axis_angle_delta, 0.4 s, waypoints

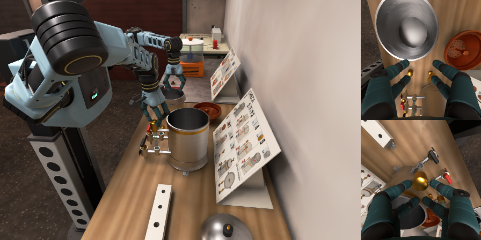R 336 -19 223, 7 10 -99, -78 63 1, 34, tips 19 -25 130, 19 25 130, -19 10 126, -19 -10 126. L 363 321 201, 0 -1 -100, 100 -1 0, 44, tips 19 30 131, 19 -30 131, -19 -30 131, -19 30 131. Base. Camera 492 -646 634, -9 83 -55, 100 10 -2

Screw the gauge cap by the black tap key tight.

right position: -1.7 0.3 0.0; rotation: 0.01 -0.01 1.00 58.3; gripper: 3.2; thumb: 0.0 0.0 0.0; index: 0.0 -0.1 0.1; middle: 0.0 1.3 0.5; ring: 0.0 -1.3 0.4
left position: 0.0 0.0 0.0; rotation: -0.43 0.01 -0.90 0.4; gripper: 4.4; thumb: 0.0 0.0 0.0; index: 0.0 0.0 0.0; middle: 0.0 0.0 0.0; ring: 0.0 0.0 0.0
base: 0.0 0.0 0.0
